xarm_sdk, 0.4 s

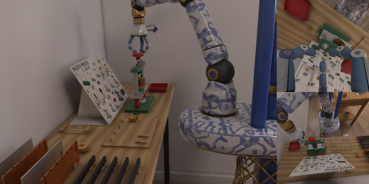R 434 -301 1065, 1 -1 -100, 7 100 -1, 35, tips 0 -27 133, 21 12 133, -22 12 133. Base. Camera 207 1108 1273, 17 -94 -29, -99 -16 -5
arm.set_servo_cartesian([434.2, -300.9, 1065.3, -179.7, 0.6, 176.2])
arm.set_gripper_position(209)
arm.move_thumb(0.0, -27.3, 132.8)
arm.move_index(20.8, 12.2, 132.7)
arm.move_middle(-21.7, 12.2, 132.6)
base.move(0.0, 0.0, 0.0)

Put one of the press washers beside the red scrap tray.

arm.set_servo_cartesian([427.6, -298.4, 1059.8, -180.0, 0.3, 178.1])
arm.set_gripper_position(177)
arm.move_thumb(0.0, -24.2, 132.2)
arm.move_index(17.8, 10.8, 131.5)
arm.move_middle(-18.7, 10.8, 131.3)
base.move(-0.1, 0.1, 0.0)
